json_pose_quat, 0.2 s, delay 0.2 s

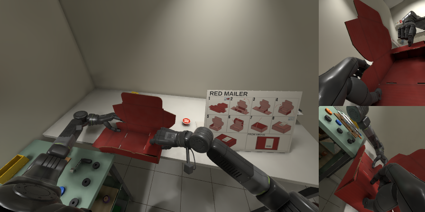R 373 164 887, 17 38 -91, -15 92 36, 22, tips 16 21 125, 15 73 125, 6 43 69, -10 41 61, -22 40 56. L 427 419 845, 12 -70 -70, -57 53 -63, 44, tips 21 -27 123, 21 -86 126, 4 -86 125, -12 -86 122, -28 -88 109. Base. Head 22 38. Camera 90 33 1391, 71 30 -64, 38 -93 -1
{"right": {"position": [0.373, 0.164, 0.887], "rotation": [0.100, -0.060, 0.975, 0.189], "gripper": 0.022, "thumb": [0.016, 0.021, 0.125], "index": [0.015, 0.073, 0.125], "middle": [0.006, 0.043, 0.069], "ring": [-0.010, 0.041, 0.061], "little": [-0.022, 0.040, 0.056]}, "left": {"position": [0.427, 0.419, 0.845], "rotation": [0.063, 0.300, -0.872, 0.381], "gripper": 0.044, "thumb": [0.021, -0.027, 0.123], "index": [0.021, -0.086, 0.126], "middle": [0.004, -0.086, 0.125], "ring": [-0.012, -0.086, 0.122], "little": [-0.028, -0.088, 0.109]}, "base": [0.000, 0.000, 0.000], "head": [0.386, 0.661]}

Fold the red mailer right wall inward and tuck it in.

{"right": {"position": [0.374, 0.167, 0.878], "rotation": [0.104, -0.074, 0.989, 0.069], "gripper": 0.026, "thumb": [0.016, 0.019, 0.125], "index": [0.015, 0.075, 0.125], "middle": [0.006, 0.045, 0.066], "ring": [-0.010, 0.041, 0.060], "little": [-0.022, 0.040, 0.054]}, "left": {"position": [0.426, 0.417, 0.837], "rotation": [0.064, 0.300, -0.872, 0.381], "gripper": 0.062, "thumb": [0.015, -0.008, 0.125], "ring": [-0.012, -0.087, 0.122]}}
